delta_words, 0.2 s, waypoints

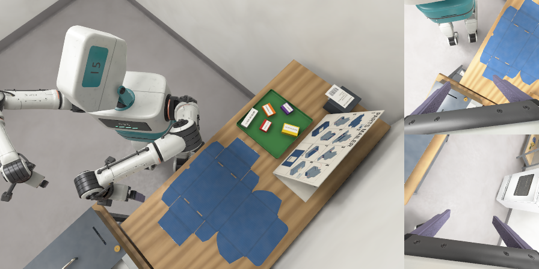R -786 955 203, -52 84 13, -75 -53 40, 128. L -362 916 112, 0 100 0, 99 0 -13, 128. Base. Camera 1212, -8 93 35, 100 8 0

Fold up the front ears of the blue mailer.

R near 1 L down 1 near 1 tipaway 0 B500500530
